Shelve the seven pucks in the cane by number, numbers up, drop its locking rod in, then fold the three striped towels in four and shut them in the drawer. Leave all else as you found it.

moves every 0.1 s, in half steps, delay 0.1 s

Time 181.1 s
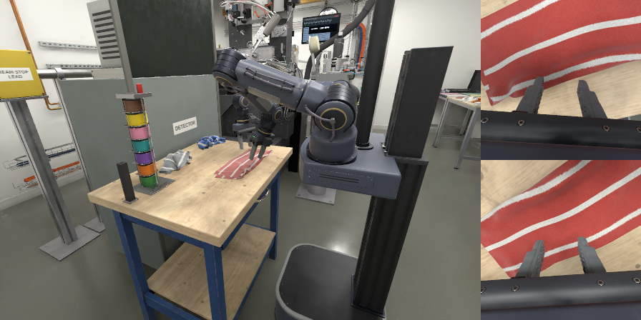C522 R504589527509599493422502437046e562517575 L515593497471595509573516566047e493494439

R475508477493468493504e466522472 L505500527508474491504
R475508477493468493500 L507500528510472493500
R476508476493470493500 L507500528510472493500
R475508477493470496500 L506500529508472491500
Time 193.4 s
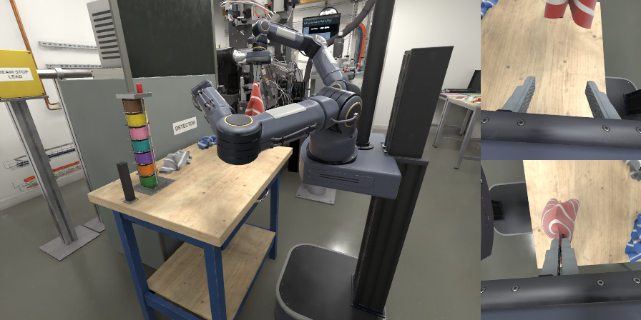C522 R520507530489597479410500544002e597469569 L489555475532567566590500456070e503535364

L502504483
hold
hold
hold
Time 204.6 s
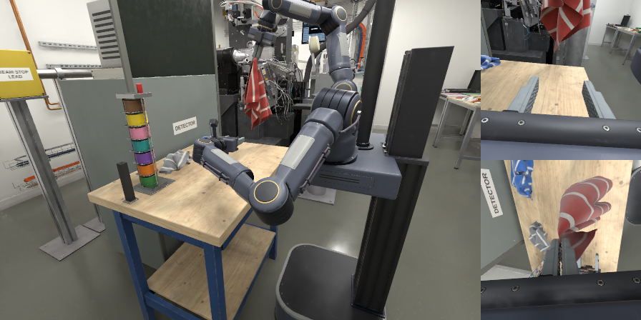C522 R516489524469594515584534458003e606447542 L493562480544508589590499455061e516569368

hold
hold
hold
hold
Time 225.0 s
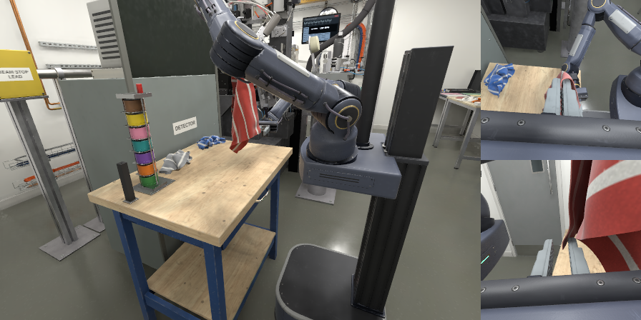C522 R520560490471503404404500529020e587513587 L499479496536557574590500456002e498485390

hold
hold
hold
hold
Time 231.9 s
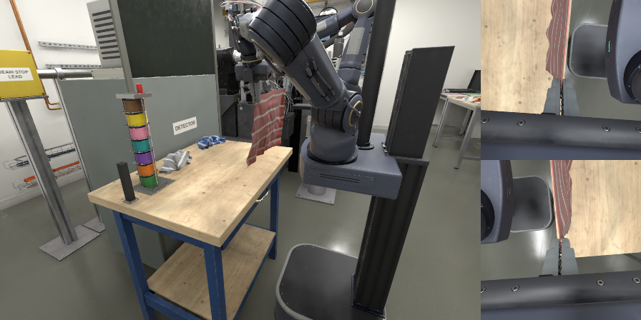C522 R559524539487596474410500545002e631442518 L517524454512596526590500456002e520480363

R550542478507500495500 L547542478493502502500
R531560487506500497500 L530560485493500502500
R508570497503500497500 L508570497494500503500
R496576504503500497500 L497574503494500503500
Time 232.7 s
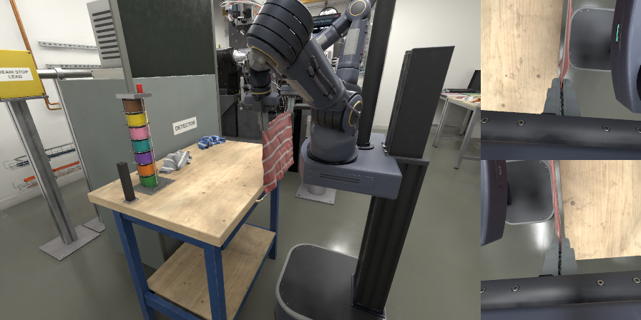C522 R559551538491598480410501544002e625445535 L518551454510598518590499456002e515482366

R453536525500500494500 L451534523497502497500e453530530
R451530523498498493500 L451530523496502496500e455528532
R450528525500498494500e450544579 L451528523496500496500e458528534
R453526525498500496500e452542564 L451524523498500496500
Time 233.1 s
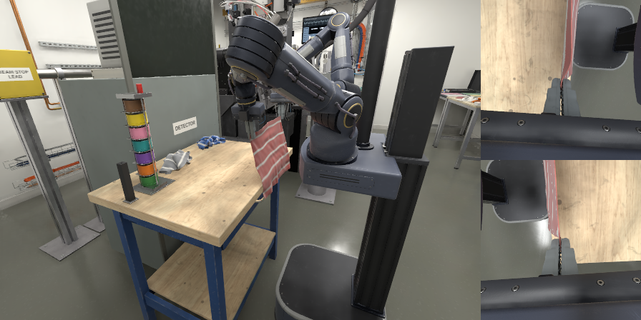C522 R548558544496598480410506543002e614454554 L507558460514598515589494455002e505489373

R452524526498500496500 L450524525498500496500
R450524525498498496500 L450524525496502496500
R450524525498498496500 L450524525496502496500
R450522525500500494500 L449522523497500497500
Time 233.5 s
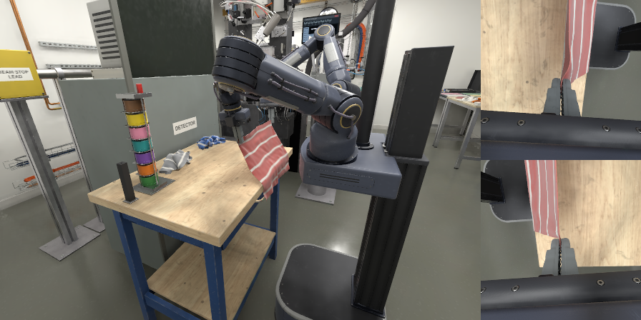C522 R538563549500598478410509542002e605461563 L497563465518598513588490454002e499493379

R450522525500500494500 L449522523497500497500e472534534
R450524525498498496500 L450522525497500497500
R450524525498498496500 L450524525498502496500
R449524526498500496500 L449524523497502494500
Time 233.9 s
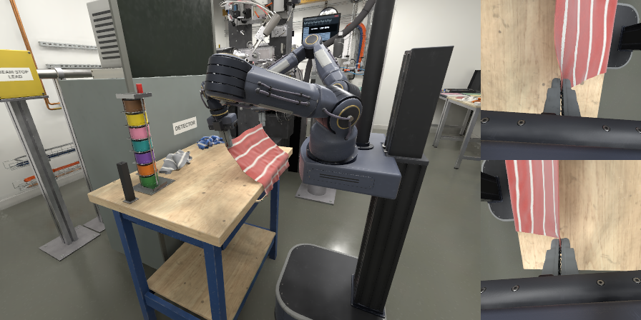C522 R527568555504597477410514541002e594470569 L485568470520597511588487454002e493500387

R450522525498500496500 L450522525
R450522525498500496500 L450522525497500497500e479532546
R450522525498498496500 L450524525497500497500e481536548
R449524526500498494500 L449524523496502496500
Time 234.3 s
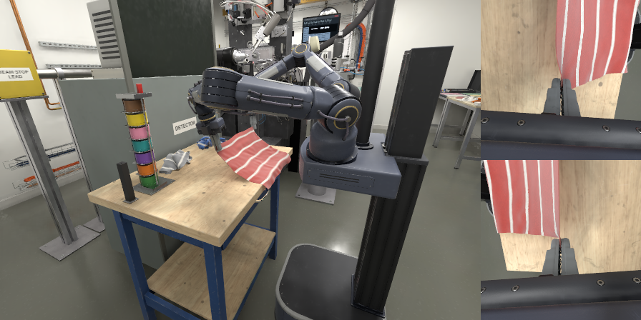C522 R515574561508597475410518541002e582479572 L474574476524597509587482454002e488506397

R450524525500500494500 L449522523496502496500
R450524525498500496500 L450522525497500497500
R449524526498498496500 L450524525497500497500
R450522525 L449524523497502497500
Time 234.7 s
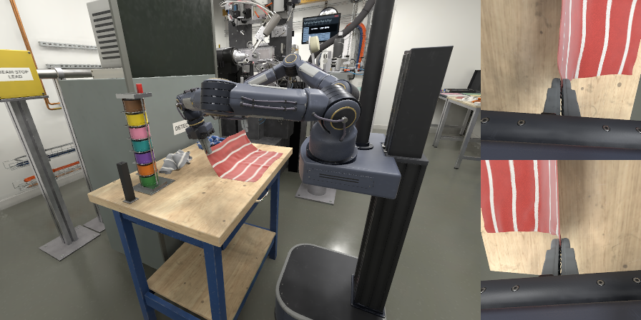C522 R502580567513596474411523539002e567494571 L461580482528596506586478453002e485514412

R449522523501500496500 L449524523497502497500
R450524525500500494500 L450522525497500497500
R465516517 L465516517497500497500
hold
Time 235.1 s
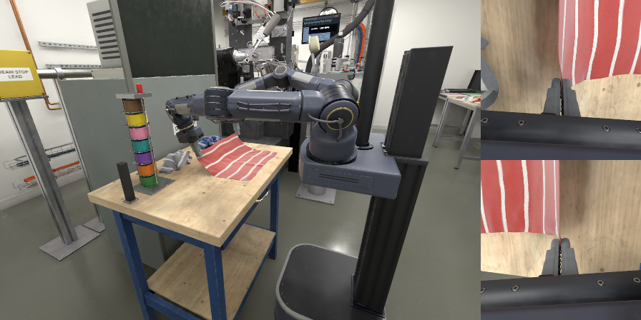C522 R492585572516595473412526539002e555507567 L450585488531595503584474453002e485520427

R501498499 L501498499
R503498497500500500500
hold
hold
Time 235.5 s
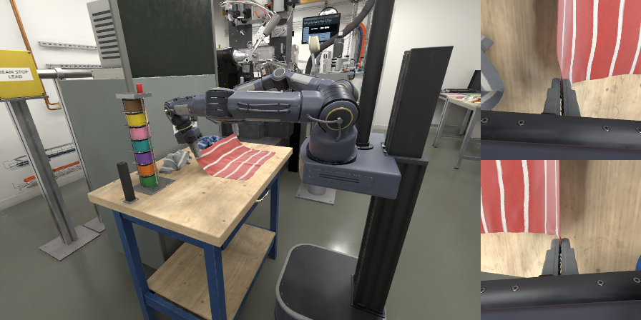C522 R492585572516595473412526539002e555507566 L450585487531595503585474453002e485520428

hold
hold
R504496498
L504496498
hold
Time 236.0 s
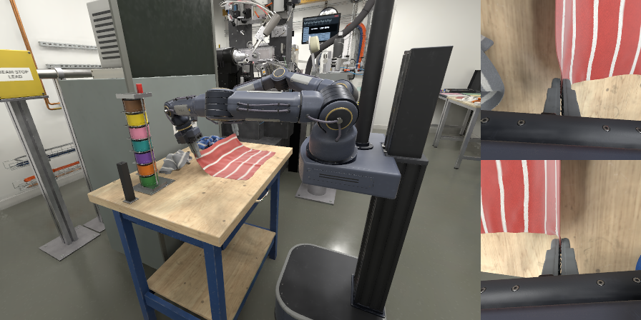C522 R492585572516595473412526539002e555507566 L450585488531595503585474453002e485520427

hold
hold
hold
R519490491505500507500 L517490491505498507500e497496459
R537480483508502515500 L530480485508498515500
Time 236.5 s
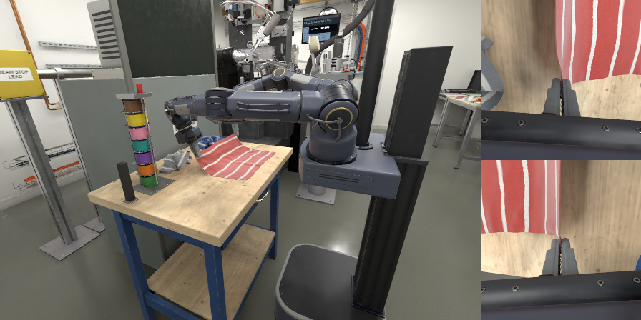C522 R492585572515595474411525539002e555507566 L450585488530595504585475453002e485520427

R546472480508504518500 L539474479509496517500
R543476480508504518500 L539476481509496517500
R542478478508504518500e563446514 L537480483509496517500
R543480480508504518500 L537480483509496517500
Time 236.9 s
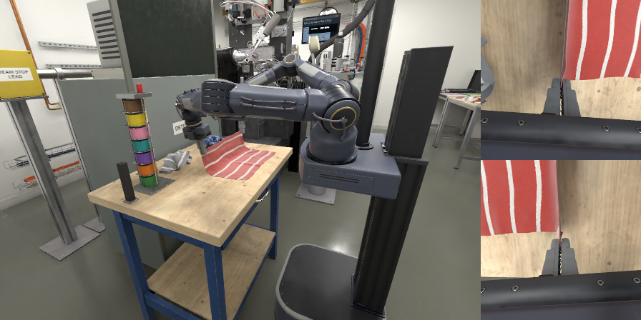C522 R501580568502598480410510543002e570491571 L458580484517598511588490454002e485513410

R546482480508504518500 L540482480508496518500
R546486480509502517500 L540486480508498518500
R546492480509502517500 L542492478511498518500e518478448
R547496478509504517500 L543496480511496518500e519482450
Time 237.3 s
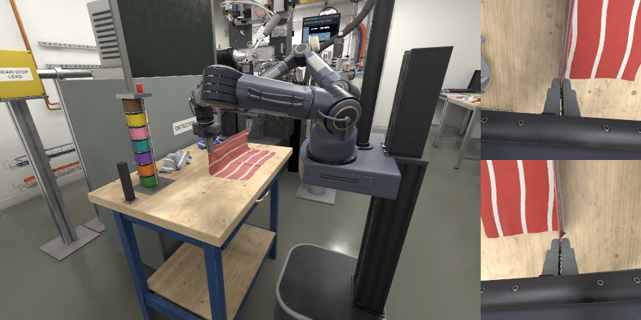C522 R511577563488598487411495545002e583479572 L467577480503598517590505456002e488505397

R547500478511504518500 L544502478508496518500e519478458
R547504478511502518500 L544504478506498520500e520476464
R546510480509502517500 L542508478505498518500
R544514481509504517500 L540514480506496517500
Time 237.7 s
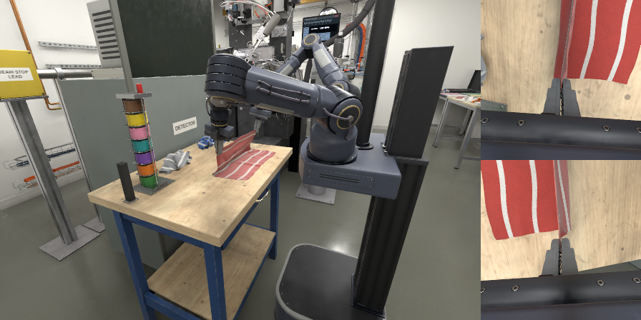C522 R522578558473596496414478546002e594467567 L477578475487596524589522460002e494499386

R542516481511504515500 L540516480506496517500
R540516483511502515500 L540516480506498517500
R532512489510502512500e481472461 L530514485505498513500
R522508491506502508500e486488479 L521510489505498510500
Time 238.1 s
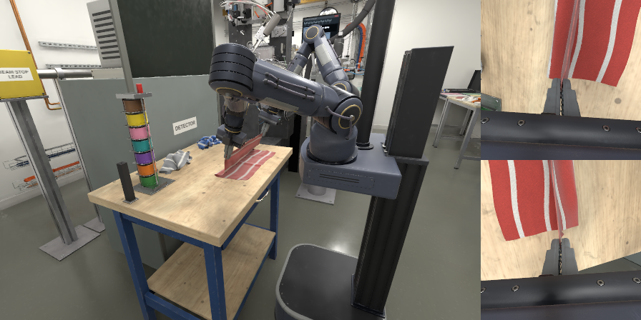C522 R529581555464593503418467546002e593461560 L484581471477593527587533462002e496497383

R521510489503502506500e496500499 L515510492503498508500
R522512488e511514521 L515510492500498508500
R518510492505502507500e524524539 L515508492500500508500
R520514494506502511500 L519512491503500508500
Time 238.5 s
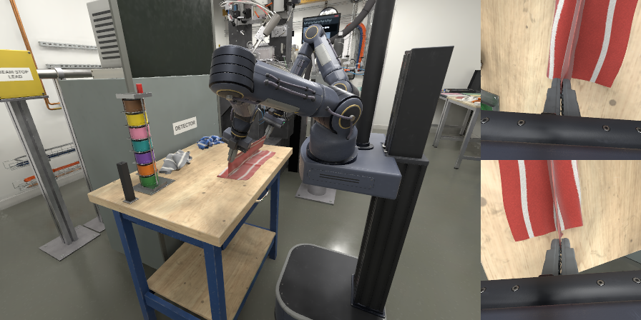C522 R533584553461592505419463546002e592461559 L487584469471591529585539464002e496497382

R522518491506502511500 L525520488503498511500
R524522489507502510500 L526524486503498511500
R524524489509500508500 L522526488502498510500
R522526491507500510500 L521528489500498511500
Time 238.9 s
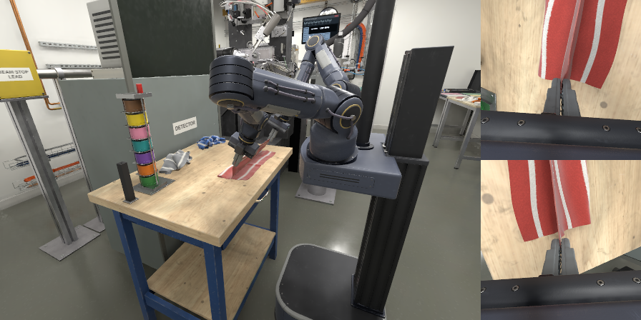C522 R538588550454588510423455544002e599470571 L492588467464588531582546466002e495502381

R519528491506502508500 L519528491500498511500
R519530491507502507500 L518530492502498510500e489556500
R519530491507500507500 L517532491502498510500e492562500
R518530492507500507500e522586542 L517530491500498511500
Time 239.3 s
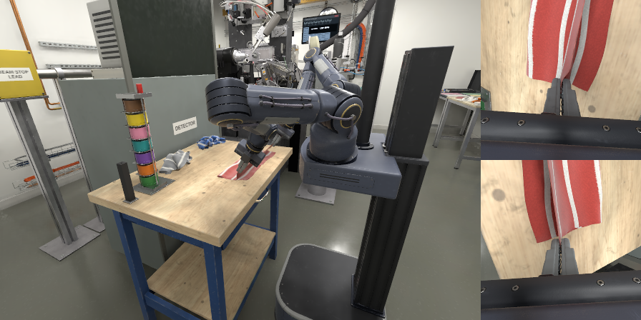C522 R542596548449584515426447542002e601487582 L497596465456584532578553468002e492516381

R519532491507502507500e556624554 L517530491500500511500
R513520495505502507500e558604537 L511518494
Re533550514 L506508497
hold
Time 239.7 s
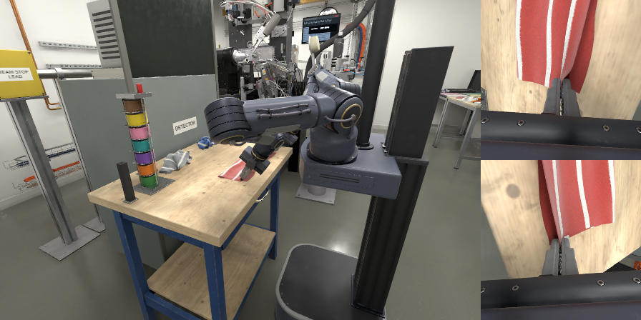C522 R545600547445582518429443541002e609505589 L499600464452582532576557468002e492524382

R501498499
L501498499
R500494503501500499500 L497494500
R488482508498500493500 L487480505497500494500
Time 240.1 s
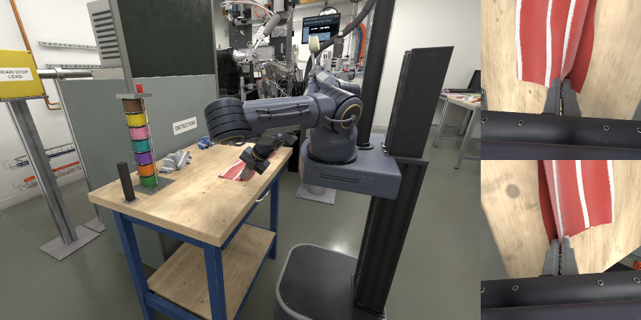C522 R545600547446582519429443541002e610506590 L499600464452582532576557468002e491524382

R477468514495498487500 L479466511494500489500
R471460517494498486500 L474460514494500486500
R472460515494500486500 L475460512494502486500
R472460515492498485500 L475458512492502485500
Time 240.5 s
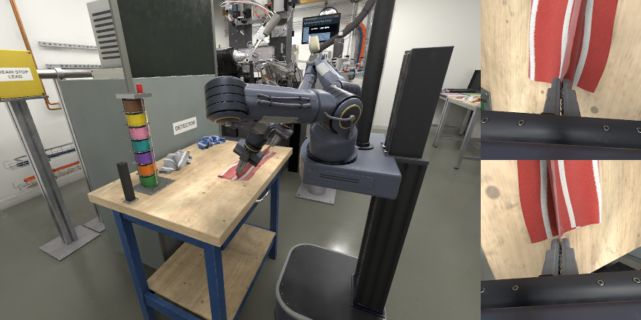C522 R539593551454588515423452542002e604486582 L493592467461588528581548465002e492508384

R474464514494498486500 L478464512494500486500
R483484509495500493500 L489486509
R496506504500500500500 L500508503500500500500
R510524498502500504500 L508524497502500504500
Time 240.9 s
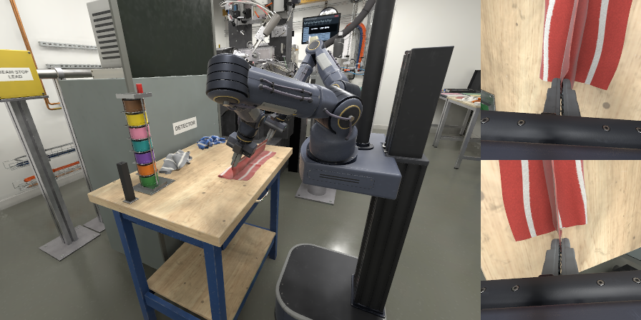C522 R535589553459591511420459543002e601476575 L490589469466591526583542463002e493501385

R518530492503502506500 L515530492502500507500e490544496
R521534492505502507500 L519532491503500508500
R518532492503500508500 L517532491503498508500
R518532492503500508500 L517532491503498508500
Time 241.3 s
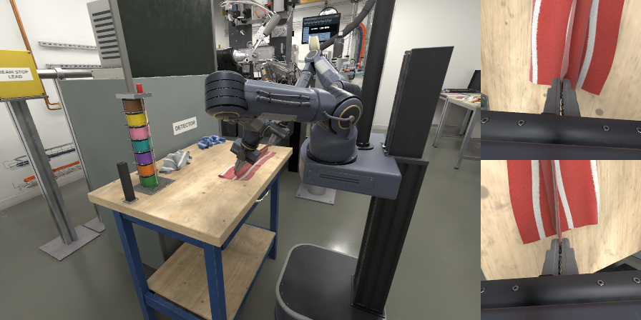C522 R538596552455588514422454543002e602486582 L493595468462588528581546464002e491509385

R517526494505502507500 L515528492503500506500
R511514497 L510514495502500504500
R504504498501500501500
hold
